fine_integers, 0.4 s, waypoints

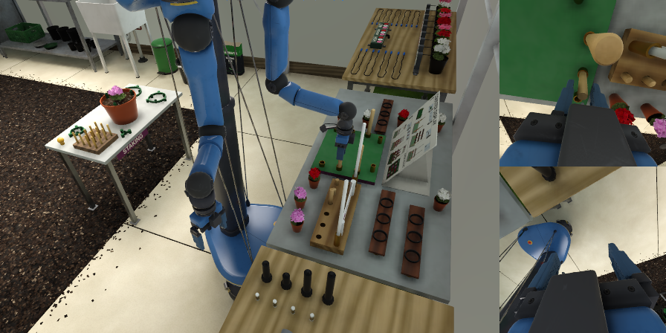R 266 -451 221, 0 0 -100, 0 -100 0, 94. L 363 258 109, -1 0 -100, 26 -97 0, 34. Base. Camera 837 -858 1097, -51 55 -66, 78 62 -8
26572,-45119,22105,31414,-2,5,9400,36313,25814,10924,31119,4055,-120,3396,0,0,0

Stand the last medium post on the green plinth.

26592,-45116,22081,31414,-2,3,9400,37065,23701,16145,31170,4060,33,3796,1,7,-1
